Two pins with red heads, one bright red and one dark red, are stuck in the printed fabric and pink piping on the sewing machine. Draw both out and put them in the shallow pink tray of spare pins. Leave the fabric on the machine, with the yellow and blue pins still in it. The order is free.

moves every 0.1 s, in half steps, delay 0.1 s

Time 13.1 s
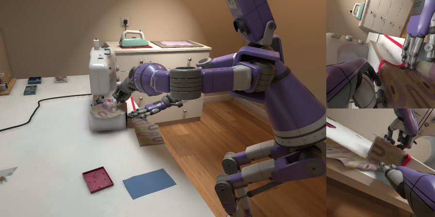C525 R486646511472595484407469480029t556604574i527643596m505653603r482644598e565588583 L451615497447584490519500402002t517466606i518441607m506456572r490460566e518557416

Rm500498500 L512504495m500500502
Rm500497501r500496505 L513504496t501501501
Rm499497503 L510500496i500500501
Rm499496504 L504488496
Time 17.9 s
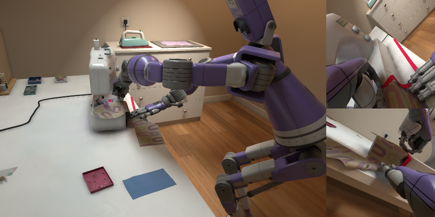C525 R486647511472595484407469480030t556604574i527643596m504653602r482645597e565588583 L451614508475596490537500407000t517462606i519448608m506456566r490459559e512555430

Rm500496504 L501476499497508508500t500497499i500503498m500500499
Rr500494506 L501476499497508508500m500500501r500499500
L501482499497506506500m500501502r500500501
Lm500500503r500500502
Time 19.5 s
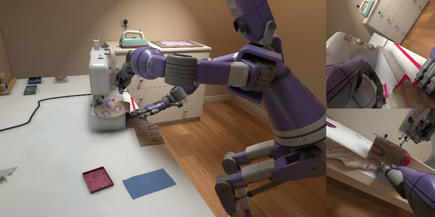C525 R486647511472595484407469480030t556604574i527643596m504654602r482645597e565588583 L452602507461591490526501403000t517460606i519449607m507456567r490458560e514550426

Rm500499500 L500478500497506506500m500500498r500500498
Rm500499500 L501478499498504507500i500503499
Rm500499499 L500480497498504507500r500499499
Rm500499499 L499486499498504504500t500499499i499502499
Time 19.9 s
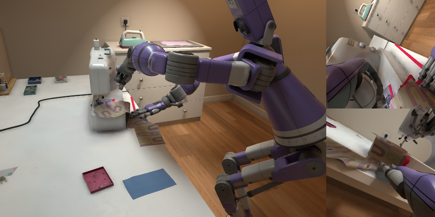C525 R486647511472595484407469480030t556604574i527643596m504653602r482645597e565588583 L452598507456589490522500402000t518460606i520449607m507456565r490458558e515548425

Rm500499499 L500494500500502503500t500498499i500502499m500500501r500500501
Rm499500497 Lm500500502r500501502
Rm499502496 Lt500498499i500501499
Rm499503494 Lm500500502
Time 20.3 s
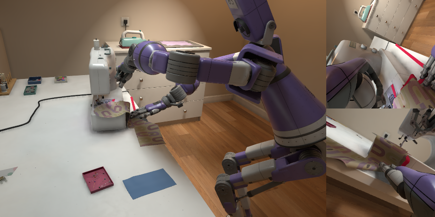C525 R486647511472595484407469480030t556604574i527643596m504654601r482645597e565588583 L452596507454588490521500402000t517461606i519449607m507456566r490458559e515547424

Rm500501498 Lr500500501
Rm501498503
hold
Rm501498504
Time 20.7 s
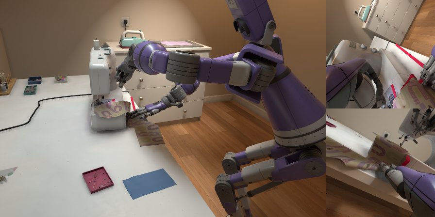C525 R486647512473595484407470480030t556604574i527643596m504655599r483646597e565588583 L452596507454588490521500402000t517460606i519449607m507456568r490458560e515547424

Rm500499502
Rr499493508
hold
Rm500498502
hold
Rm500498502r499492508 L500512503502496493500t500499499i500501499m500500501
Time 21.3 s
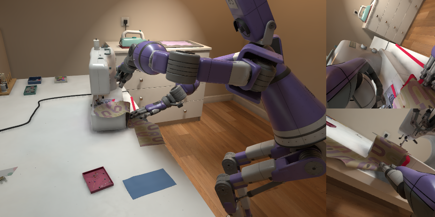C525 R486647511472595484407470480030t556604574i527643596m504654601r482645597e565588583 L452596507454588490521500402000t517460606i519449607m507456568r490458560e515547424

L505532509505492482500t501502500i500497500m500500502r500501503
Rm500498502 L508546512507488475500t500505500i499493500m499499504r500501505e491522517
L508552512508486473500t501505501i499492501r500501505
Rm500498503 L504552510507488475500m500500502
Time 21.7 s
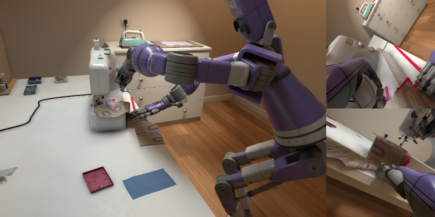C525 R486647511472595484407469480030t556604574i527643596m504654601r482645597e565588583 L454603509467594491527501404000t517463606i519444607m506456570r490459564e514551427

L497550506505490479500m500500502
L496544504503492486500t500501500
L499532501m500500502
L500520500
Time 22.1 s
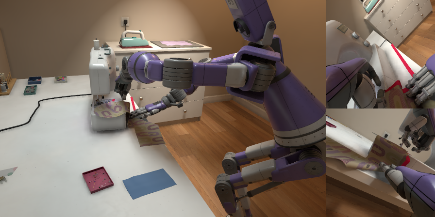C525 R486647511472595484407469480030t556604574i527643596m504654602r482645597e565588583 L455614510481598493534500406003t518466607i518440608m506456573r490460566e512555431

L499516499m500501501
L497512500
hold
hold
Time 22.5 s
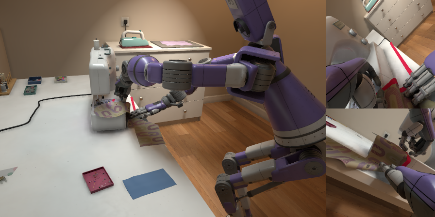C525 R486647511472595484407469480030t556604574i527643596m504654602r482645597e565588583 L455616510480598493534500406002t518466606i518441607m506457574r490460566e512556431

Lt500498500i500502500
Rr500492507 Lt500496500i500504500
Li500504501
Rm500497503 Li501504501
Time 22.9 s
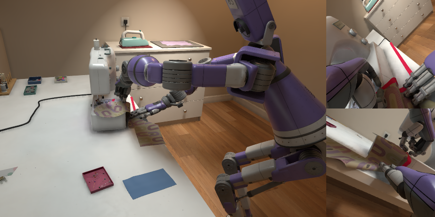C525 R486647511472595484407469480030t556604574i527643596m504654602r482645597e565588583 L455616510481598493534500406000t518463606i519444607m506457574r490460566e512556431

Lt500498501i501504501
Li501504500
Rr500493508 Lt500498501i500504500
Lt500500499i500501500
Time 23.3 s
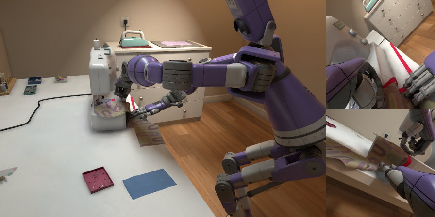C525 R486647511472595484407470480030t556604574i527643596m504653602r482644597e565588583 L455616510480598493534500406000t518462606i520447608m506457574r490460566e512556431

L499506499t500497498i500503498m500500498r500500498
Lt501496498i501504498m500500497r500500497
Lm500500497
Lm500500497r500500497
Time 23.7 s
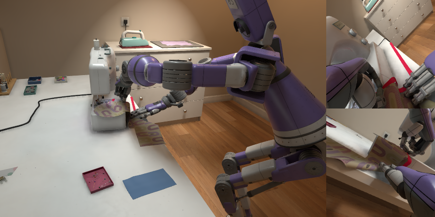C525 R486647511472595484407469480030t556604574i527643596m504653602r482645598e565588583 L455616510480598493534500406000t518462606i520448608m506457571r490460563e512556431

Li500504498m500500497r500500497
Lt500496498m500500497
Lm500500497r500500497
Rr500493507 L499504499t501495498i501505498m500500497
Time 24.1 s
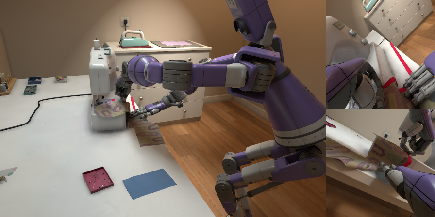C525 R486647512472595484407469480030t556604574i527643596m504653602r482645598e565588583 L455616510481598493534500406000t517462606i519448608m506456568r490460560e512556431

L499492496500504500500t501494497i501506497m500500497r500499497
L499478496500508500500m500500497
L500464494500516500500t501493497m500499498
L502460490500522500500i501506496m500499498r500499499
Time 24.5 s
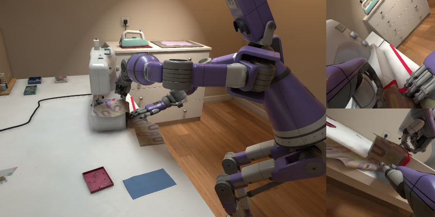C525 R486647512472595484407469480030t556604574i527643596m505653602r483644598e565588583 L455612509480598494528500404000t517462606i519448608m506456564r490459557e512555430

Rr499494507 L501460489500520500500
Rm499498502 L502464490500518500500m500499499
L502470490500512500500r499499499
L502474490500508500500
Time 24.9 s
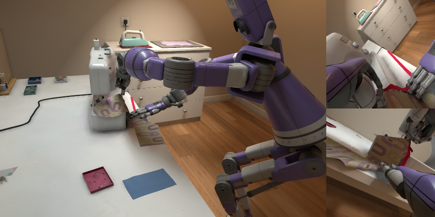C525 R486647511472595484407469480030t556604574i527643596m504653602r482645598e565588583 L456604507479598497515500401000t518462607i519448608m506455563r490458556e513553428

L500476492500506500500
Rr500493507 L498476491499506499500
L500476492499506499500
L502478493500506500500
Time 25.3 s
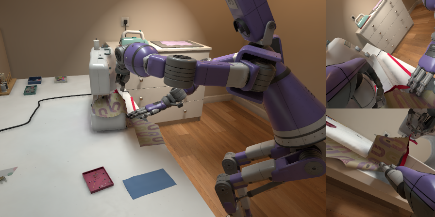C525 R486647511472595484407469480030t556604574i527643596m504653602r482645597e565588583 L456598505479598498510500400000t518462607i519448608m506455563r489457556e514551427

L500488494
Rm500498503
hold
Rr500493507
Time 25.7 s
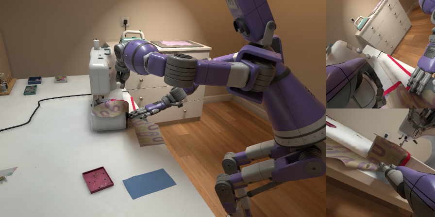C525 R486647511472595484407469480030t556604574i527643596m504654602r482645597e565588583 L456596505479598498509500400000t518462607i519448608m506455563r489457556e514551426

hold
Rm500497503
hold
R504498502 L505502479501490499500e511506474
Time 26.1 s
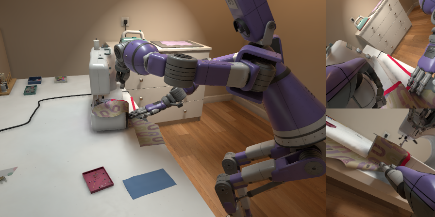C525 R486647511472595484407469480030t556604574i527643596m504654602r482645597e565588583 L456596505479598498509500400000t518462607i519448608m506455563r489457556e514551426

R506484500 L514504444503476497500e527504438
R518468502500498494500 L521506422504466496500e540502420
R539454505500496497500m500501499r500497502 L524504416504462496500e545506418
R543438499499494499500m500502498r500503496 L521506419503462497500
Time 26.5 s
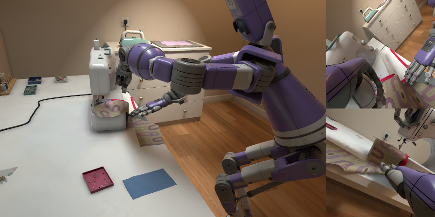C525 R491640512474595484407471479029t556604574i527643596m504651604r482638604e566583587 L460597490482598497531502405000t518461607i519448608m506455563r489457556e522552411

R533426486500492497500r500506494 L516510420503464497500
R513420469501490499500m500501498 L508512422504464496500
R493424457500488500500 L503514427504464496500
R468442450500488500500r500501499 L497516432503464497500
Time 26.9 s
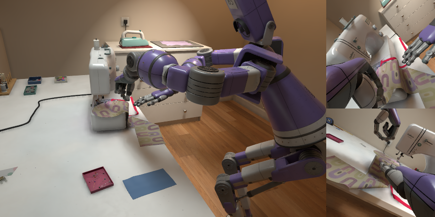C525 R494624506476595482408472472029t556604574i527643596m504653602r482644598e563573588 L462600473485599495556504417000t518461607i519448608m506455563r489457556e531554399

R443466446500488500500e457460444 L495518432503462497500
R433492450500490500500 L490518433504464496500
R435508462500492500500 L489520434503464497500
R450516472 L489520434503464497500
